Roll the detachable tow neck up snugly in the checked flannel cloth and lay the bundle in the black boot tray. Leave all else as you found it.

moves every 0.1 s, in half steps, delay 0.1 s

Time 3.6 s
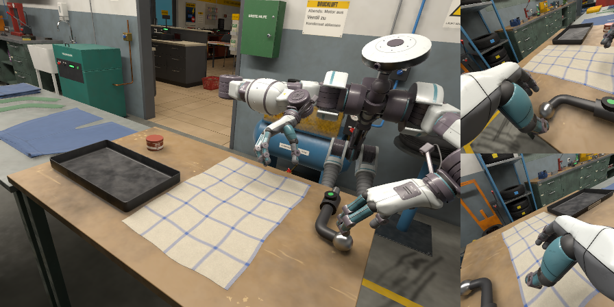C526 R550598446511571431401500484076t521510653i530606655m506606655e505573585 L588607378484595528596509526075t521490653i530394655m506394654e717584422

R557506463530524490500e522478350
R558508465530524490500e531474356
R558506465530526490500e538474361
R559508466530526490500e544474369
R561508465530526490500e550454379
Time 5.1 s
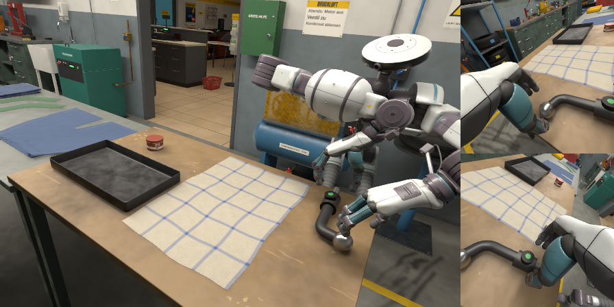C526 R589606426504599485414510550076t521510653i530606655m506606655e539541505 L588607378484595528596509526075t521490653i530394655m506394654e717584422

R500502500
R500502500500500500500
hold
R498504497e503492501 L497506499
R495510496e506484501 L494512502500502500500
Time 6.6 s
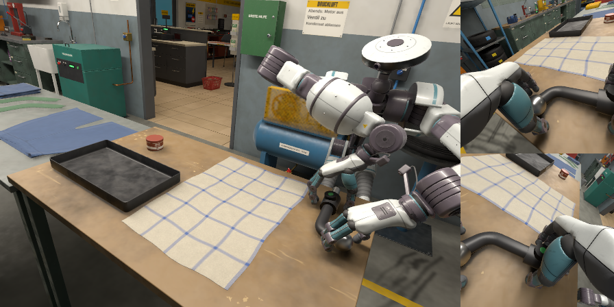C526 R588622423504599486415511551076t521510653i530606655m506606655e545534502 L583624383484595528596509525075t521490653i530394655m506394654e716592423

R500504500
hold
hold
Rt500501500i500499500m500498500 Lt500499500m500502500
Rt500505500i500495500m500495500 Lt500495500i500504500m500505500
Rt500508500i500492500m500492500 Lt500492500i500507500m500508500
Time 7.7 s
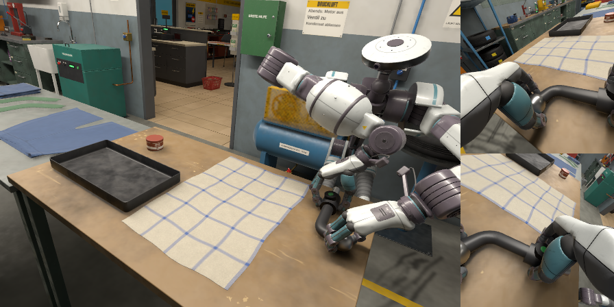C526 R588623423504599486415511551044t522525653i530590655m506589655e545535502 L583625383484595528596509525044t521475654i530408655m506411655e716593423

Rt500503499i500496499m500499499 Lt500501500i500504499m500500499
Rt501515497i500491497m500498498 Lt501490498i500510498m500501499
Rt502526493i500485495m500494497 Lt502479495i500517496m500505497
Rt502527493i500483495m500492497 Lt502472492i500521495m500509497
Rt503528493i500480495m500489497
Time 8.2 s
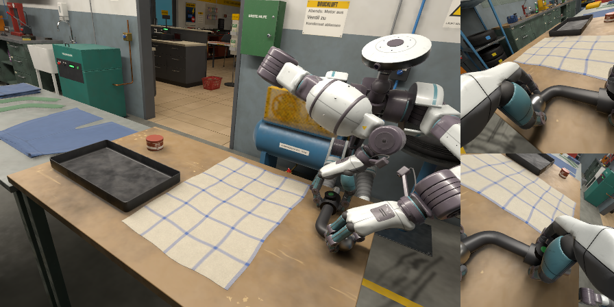C526 R588623423504599486415511551041t521527653i530588654m506587654e545535502 L583625383484595528596509525040t522473653i530410655m506414654e716593423

R500494500 L501496502t502472492i500522494m500509497
R500490500 L501492502
R500482500 L500482500
R498470501 L501470502
R499456503 L499456503
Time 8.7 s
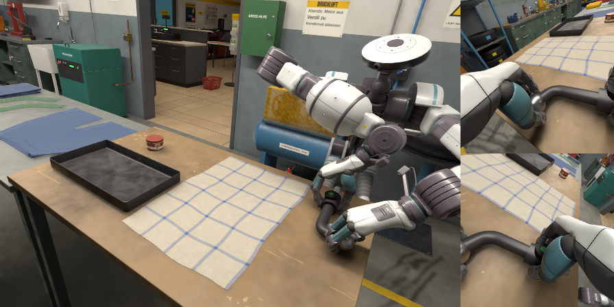C526 R588622423504599486415511551040t522527653i530588655m505587655e545535502 L583624382484595528596508526039t522472653i530411655m505415654e716593423

R501442502 L502444503e498470497
R501438502 L501442502e499470498
R501446502 L503448501e496472498
R501462502 L501464502e497482499
R500472500 L501472502e499486498
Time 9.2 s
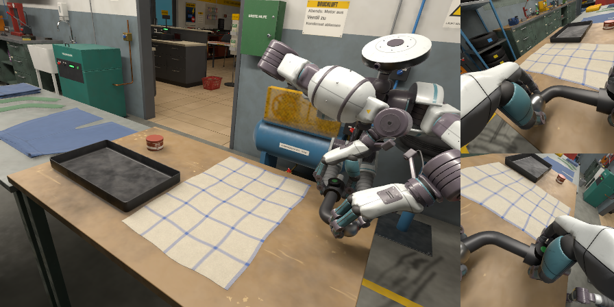C526 R588610423504599485415511551040t522526653i530588655m505587655e545529505 L583612383484595528596508526039t522472653i530411655m505415654e715587422

Le500496500
R501490502
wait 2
L501494502
B500498500
B500495499
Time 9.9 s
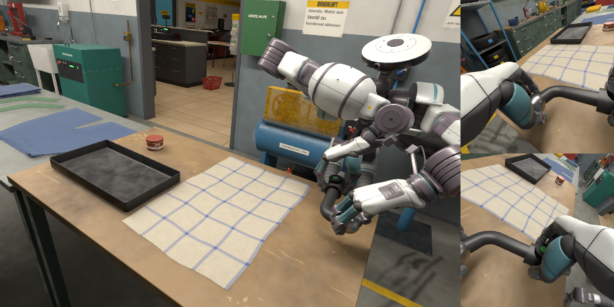C526 R588608423504599486415511551040t522526653i530588655m505587655e545528505 L583610382484595528596508526039t522472653i530411655m505415654e715585422

B500492498
B501488497
B501484496
B501481495
B501478495
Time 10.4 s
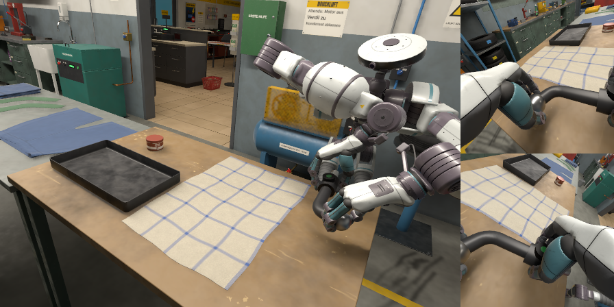C526 R582608425504599486415511552040t522526653i530588655m505587655e540528508 L577610385484595528596509525039t521472653i530411655m505415654e709585423

R499492503 B501475494
B501472494
B501470493
B501468492
B502466491
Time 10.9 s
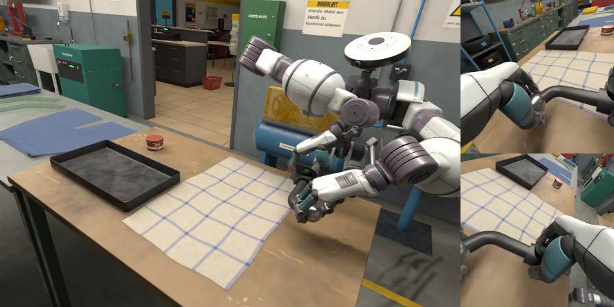C526 R566608432504599485416511553040t522526653i530588655m505587655e526528516 L560610392485595528597508523039t522472653i530411655m505415654e693585428

Lt501472493i500522495 B502463491
B502462491
B501461491
B501460491
B501459490
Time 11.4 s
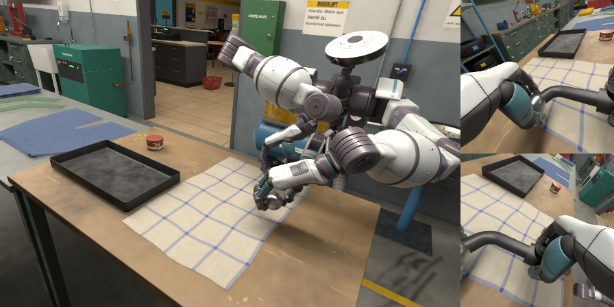C526 R543608443503599485418511556040t522526653i530588655m505587655e506528528 L536610403486595529598508520039t521472653i530411655m505415654e670585434

B502459490
B502460490
B502460491
B502461491
B501462491
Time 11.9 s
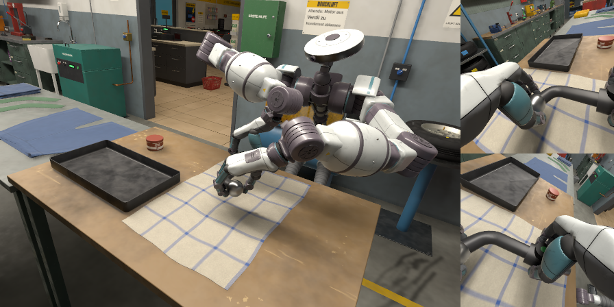C526 R518608456503599485420511559040t522526653i530588655m505587655e484528542 L509610416487595529598508516039t521472653i530411655m505415654e645585442

B501463491
B501465491
B502467492
B502469493
B501471493
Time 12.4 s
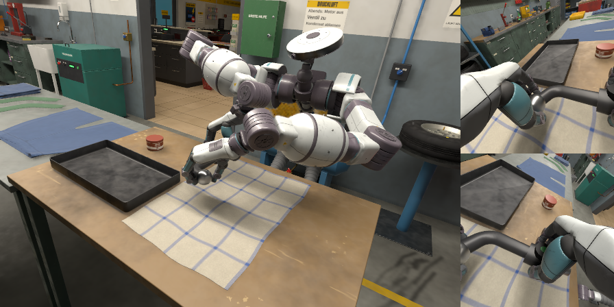C526 R496608468502599485422511562040t522526653i530588655m505587655e465528555 L486610429488595530599508513039t521472653i530411655m505415654e623585450

B501474494
B501477494
B501480495
B501483496
B501487497
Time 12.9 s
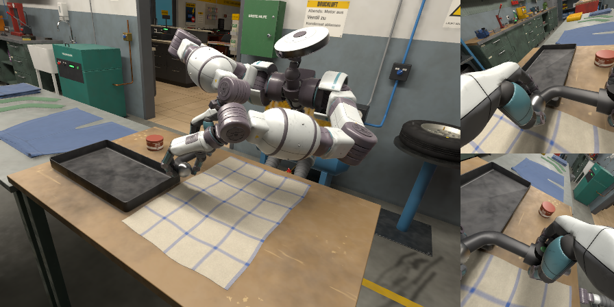C526 R481608477502599485423511563040t522526653i530588655m505587655e452528565 L471610438489595530599508511039t521472653i530411655m505415654e607585456

B500490498
B500494498
hold
hold
hold
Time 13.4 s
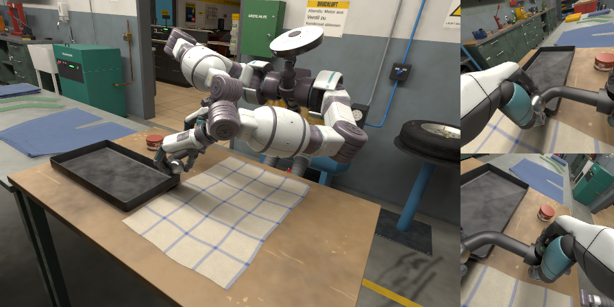C526 R476608480502599485424511564040t522526653i530588655m505587655e447528568 L465610441489595530599508510039t521472653i530411655m505415654e602585459

R504494499500496500500 L511496498500496500500
R505494497500490500500 L521496496500490500500
R508496495500482500500 L537498490500482500500
R514498489498474501500 L551498483498476501500
R517500482498466501500 L565502479498470501500
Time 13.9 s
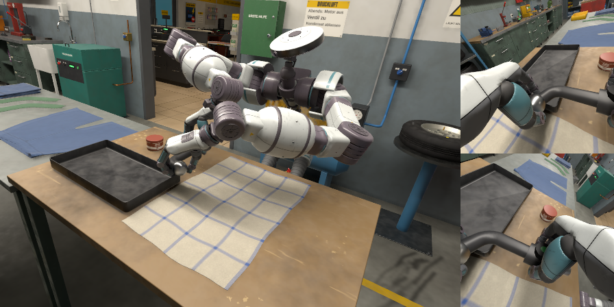C526 R477609479504599485420512559040t522527653i530588655m505587655e447528568 L469610439487595529598508518039t521472653i530411655m505415654e608585457

R516500477499462503500 L574502478500464500500e600492492
R517502475498460501500 L578504480501462502500e599488495
R519502474498460501500 L577502483500462500500
R518500472500460500500e502498499 L577504486500462500500
R518502469500460500500e504500495 L576504489500462500500
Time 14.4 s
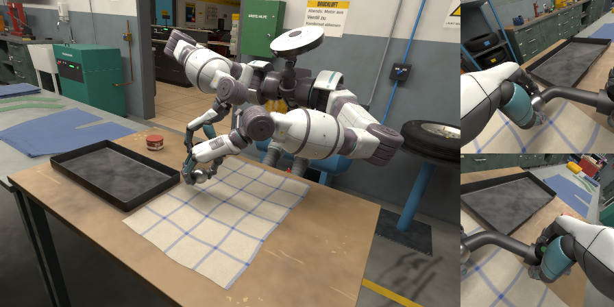C526 R482611473508599487405511529040t521527653i530588655m505587655e447530567 L487612433478595523587508549039t521472653i530410655m505415654e632583455

R519502466498460501500e502502496 L576504491500462500500
R520502465498460501500e503504493 L574502493500462500500
R521500463497460499500e501506494 L571502495500462500500
R523502461497460499500e503508491 L572502496499462498500
R523502459497460499500e503508491 L568504499499464498500
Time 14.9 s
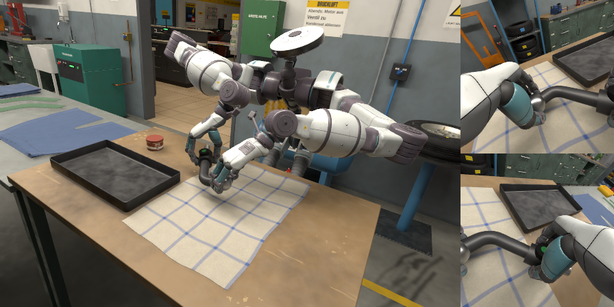C526 R486613464512599491401511494040t521527653i530588655m505587655e448531566 L506614428471595514563508577039t521472653i529410655m505415654e651582457

R524502456497460499500e504510488 L567504500499464498500
R525500455497460499500e502512489 L566504502500462500500
R528500455496460501500e506514484 L564504504500462500500
R532502453496460501500e506514484 L563506505499462498500
R532502450497460499500e509516480 L560506504501464497500
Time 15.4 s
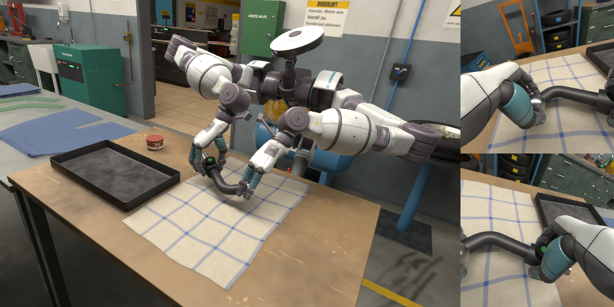C526 R492615453514599496410511459040t521527653i530588655m505587655e449534563 L523617426468595502532509594039t521472653i529410655m505415654e664582461

R533502452497460499500e510516479 L557506506501466497500
R531506456497464499500e510518479 L550510508499468498500
R527510464497472499500e508516483 L539514508499474498500
R520512473497480499500e506518484 L528516506500482500500
R512516485497488499500e502514492 L513518506502490499500
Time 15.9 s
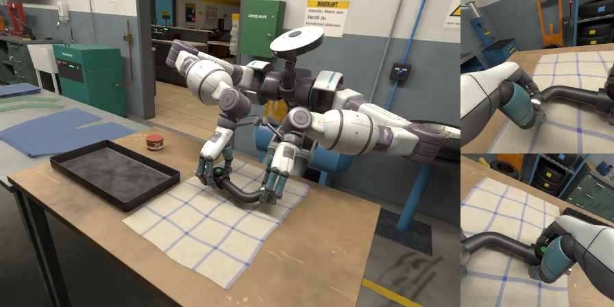C526 R499618442515599500426511434040t521527653i530588655m505587655e451539557 L537620426469595492503509600039t521472653i529410655m505415654e669583462

R507516496497494499500e499512496 L505518504
R503506501e499506498 L499510503499500498500
R503502501e499506498 L499504506
hold
hold
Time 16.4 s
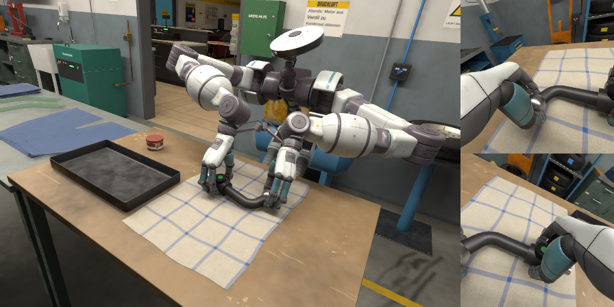C526 R501623439515599501432511428040t521527653i530588655m505587655e451542555 L540624426470595490494509599039t521472653i529410655m505415654e670584463

hold
R504502502t504522495i499485496m501492497 L497504502t500479495i500518496m501507498
Rt501507499i500495499m500497499 Lt500493499i500506499m500502500
Rt500499500i501500500m500501500 Lt500501500i500499500m500499500
Ri501501500
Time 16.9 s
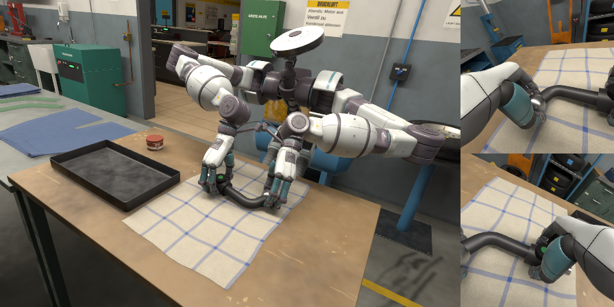C526 R501623439515599500432510428041t520526653i529588655m505587655e451542555 L540624426470595489494509599040t521473653i529410655m505414654e670585463

Rm500501500
Rt501500500i500501500 Lt500501500i501500500m500499500
Rt501497500i500502500m500502500 Lt500503500i500498500m500497500
Rt501493500i500506500m500508500 Lt500506500i500495500m500492500
Rt501491500i499510499m500512499 Lt500508500i500492499m500490500
Ri499508500m501509500 Lt500508500m501490500
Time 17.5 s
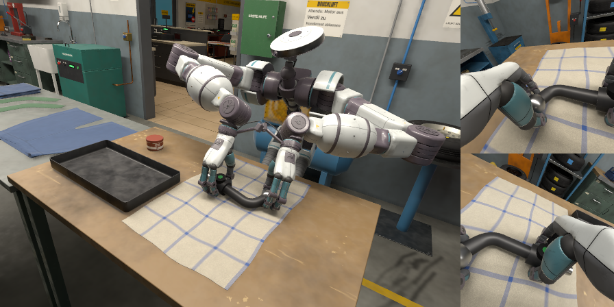C526 R501623439515599500432510428051t521522653i530593655m505592655e451542555 L539624427470595490495509599049t521477653i529405655m505409654e669585463

Rt500497500i500504500m501506500 Lt500507500i500497500
Lt500505500
R497500499i500499500m500503500 L500500500t500504500
R497494499 L503494501
R497486499 L506486501
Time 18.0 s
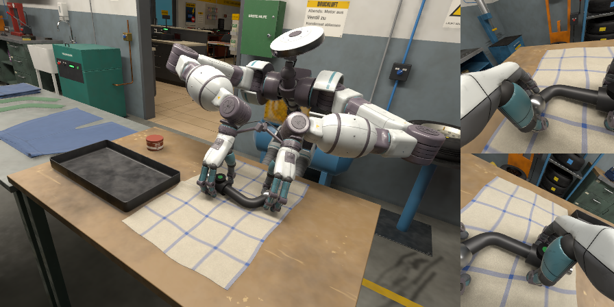C526 R501623440515599500432510428065t521515653i530601655m506601654e451542555 L539624427470595490495509600065t522485653i530399655m506399654e670585463

R496472501m499500500e502482506 L509470503t500499500
R494460502m500498500e501478509 L513460506t500498500
R495450508e496474517 L518452510499504498500
R500452519500498500500e494472520 L523450514501508497500t500498500
R506460539499496503500 L529458522501512494500
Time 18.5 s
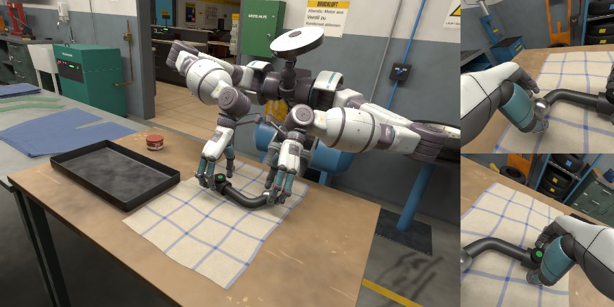C526 R500615440515599500432511428065t521515653i530600655m506601654e451538558 L542617428470595490496509600066t522486653i530399655m506399654e672582463

R512472559501496504500 L533470533501518490500
R521484580502494506500e480474542 L539480542498524487500
R527492592500494507500e477472549 L541486545500528486500
R528498599500494507500i500497500e478476547 L542494547502530484500
R527504597502494506500e481480544 L540500548502532484500
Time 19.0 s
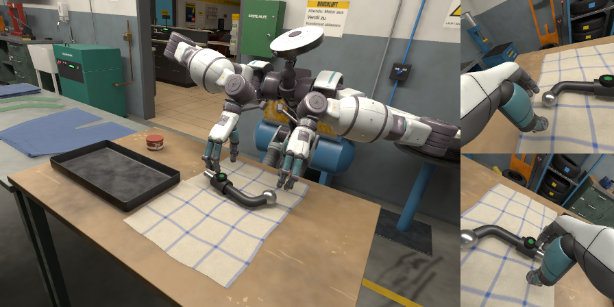C526 R504608456511599499434506425065t521515653i530601655m506601654e446531568 L552610437478597494515509599065t522485653i530399655m506399654e682577468

R524512589502492506500e473508536 L538510544501530483500
R524518585502492506500e470532527 L536518541502530484500
R523530580502494506500e474528522 L532528539502530484500
R522534574502494506500e486512516 L531532537500528486500
R519534566502494506500e490506514 L529534534501524487500
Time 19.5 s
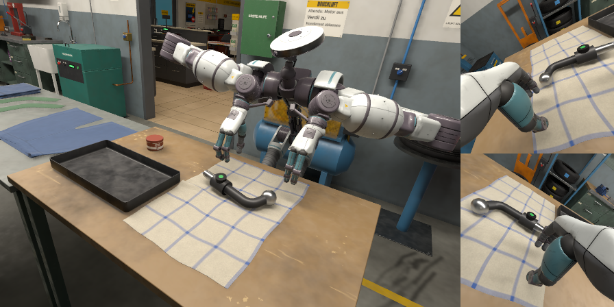C526 R511612480505600499439502421064t521515653i530600655m506601654e440533577 L562613448491600499542505591065t522485653i530399655m506399654e693576474

R517530556502494506500e491508508 L525528527501520490500
R512522540e498506501 L518520520502516492500
R506516524e497504502 L510514512501510494500
R503506512i500501500e499498503 L504508507
L501504502
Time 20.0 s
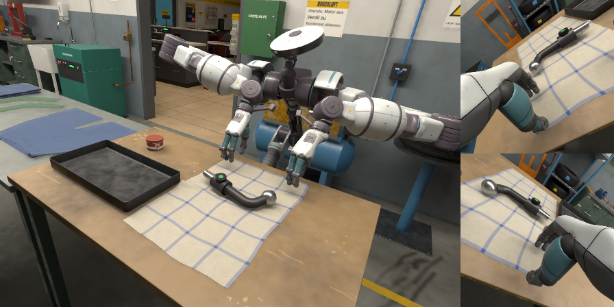C526 R514619493501600499442500419064t521515653i530600655m506601654e438534579 L568619455500600500557500582065t522485653i530399655m506399654e699576478

hold
hold
R499502498t500502500i500498500m500499500 L500502500t500499500i500502500m500502500
R497510495t500505500i500495500m500495500 L501510502t500495500i500505500m500505500
R496520491t500508500i500492500m500492500 L502520503t500492500i500508500m500508500
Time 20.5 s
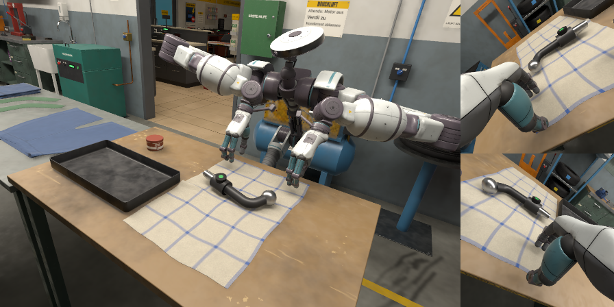C526 R515619493501600500442500419063t521516653i530599655m506600654e438534579 L569620455500600500557500582063t522484653i530401655m506400654e699577478

R495524489t500505500i500495500m500494500 L502526503t500490500i500505500m500505500
R495524489t500504500i500495500m500495500 L502526503t500496500i500506500m500505500
R497514492t500503500i500496500m500496500 L501516502500502500500t500497500m500504500
Rt500503500 Lt500498499i500504499m500501499
Ri500498500m500499500 Lt500489498i500508498m500503499
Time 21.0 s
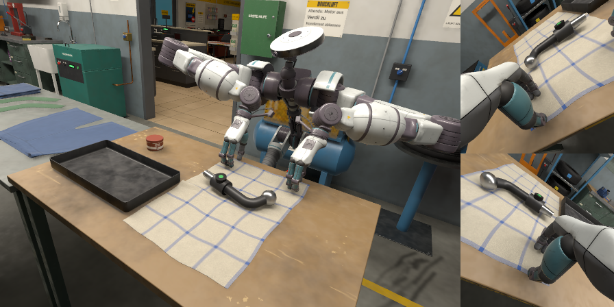C526 R513624491501600500442500419046t521524653i530590655m506590654e438538577 L569625456500600500558500582045t522475653i529410655m506409654e700578478

R500502500t501509499i500493499m500497500 L500504500t499499500i500501500m500501500
R500504500t500502500i500499500m500499500 L500508500t500499500i500502500
R500508500i500502500 L500508500t500504501i500496501
R500508500 L500510500t500504501
R500508500 L500508500t500505501i501496501
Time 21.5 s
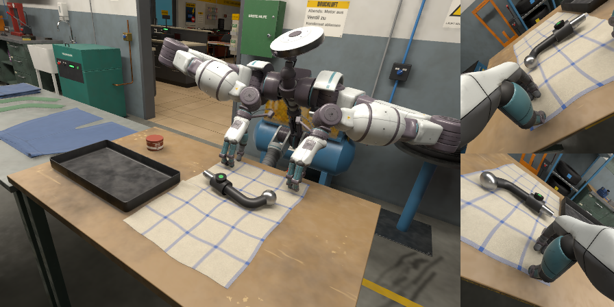C526 R514624491501600499442500419039t521528653i530587654m506589654e438538577 L569626456500600500558500582037t522470653i529414654m506411654e700578478

R500510500t500498500m500501500 Lt500506501i501495501m500500501
Rt500497500
Ri501502501m499501501 Lt500507501i500495501m499500501
Rt500496501 L500508500
Ri501503501 Lt500507501i500495500
hold
R499510498t500499500i500499500m500499500 Lt500502500i500501500m500502500
R498508497t500504500i500495500m500495500 L499508498t500496500i500504500m500505500
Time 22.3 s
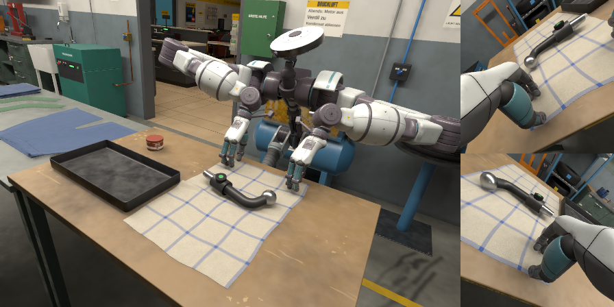C526 R514624491501600499442500419040t522528653i530588655m506589654e438539577 L569625456500600500558500582041t521472653i530409655m505412655e700579478

R498508497 L498508497i500505500m500505500
R497508495i500495500m500495500 L497508495i500506500m500505500
R497508495t500504500i500494500m500495500 L497508495t500496500i500506500m500505500
R498508494t500504500m500495500 L495508496t500496500i500506500m500505500
R498508494t500504500i500494500m500495500 L496508498t500495500i500506500m500505500
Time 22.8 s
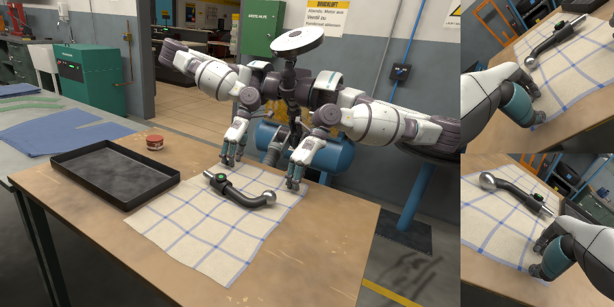C526 R513624490501600499442500419030t521531653i530582655m506582654e437539577 L568625455500600500558500582032t521469653i530414655m505419655e699579478

R498508494t500504500i500494500m500495500 L496508498t500495500i500507500m500505500
Rt500505500i500494500m500495500 L497508495t500495500i500507500m500505500
R499508496t500505500i500494500m500495500 L497508495t500495500i500508499m500505500
R498508494t500505500i500494500m500495500 L496508498t500495500i500502499m500505500
R498508494t500505500i500494500m500495500 L496508498t500495500m500506500
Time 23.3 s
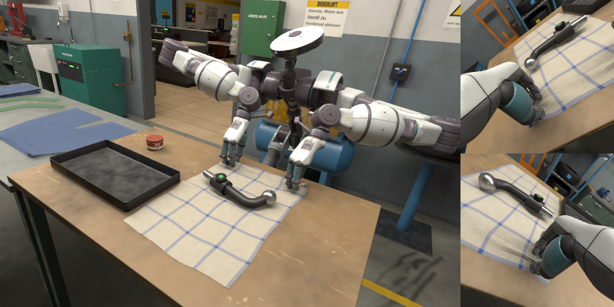C526 R513624489501600499442500419016t521537653i530573655m506574655e438539577 L567625454500600500558501582017t521462653i530422655m505427655e698579477

R497508495t500505500i500494500m500495500 L497508495t500494500m500506500
R498508494t500505500i500493500m500495500 L496508493t501493500m500506500
R498510494t500506500i500493499m500494500 L496508493t501493499m500506499
R498508494t500506500m500494500 L496508493t501492499m501506499
R497508495t501507500i500497499m500494500 Lt500493499
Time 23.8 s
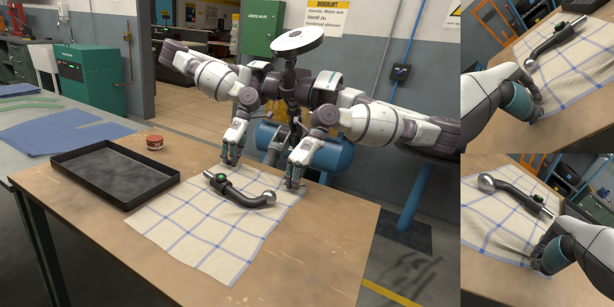C526 R512624488501600499442500419001t521543654i530563655m506566655e438539576 L566625454500600500558500582007t521457654i530422654m505435655e697579476

R497510495t501504499i500497499m500499499 L495506496
Rt501509497i500494498m500498498 L496508498t500494499
R498510497t502513496i500492497m500497498 Lt500494500
Rt502515496i499491497m501496499 Lt500496499i500501500
Rt502514496 Lt501492497i500505499m500504499
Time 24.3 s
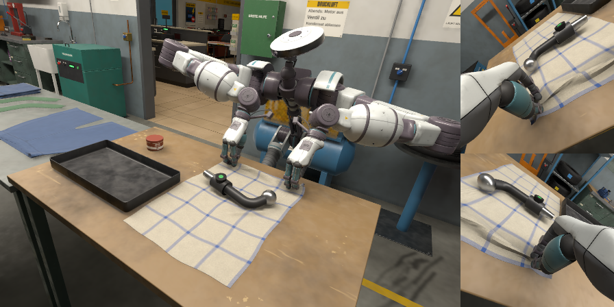C526 R512624487501600500442500419000t520545654i530562655m505561654e438539576 L566625453500600500558500582001t521452654i530422654m506438655e696579476

R498508497 Lt501489496i500507499m500505498
Li500506499m500505498
R498506497 L499504498t500492497
R498502497 L499500498
R496492493499498503500 L496490493
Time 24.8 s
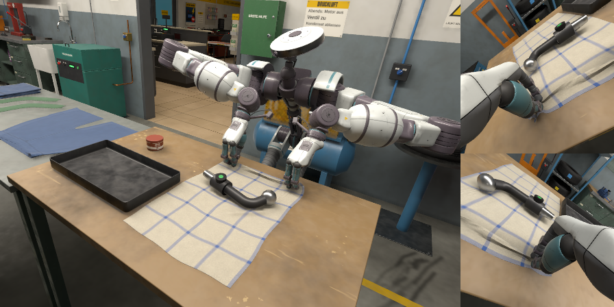C526 R512624487501600500442500419000t520545654i529562655m506561654e438539576 L566625453500600500558500582000t523447653i530427654m506439654e696579476

R493480490 L493480490
R491466482 L489466486
R489458479e506476506 L484456482
R486454475501500502500 L481454479
R486456475 L482456480
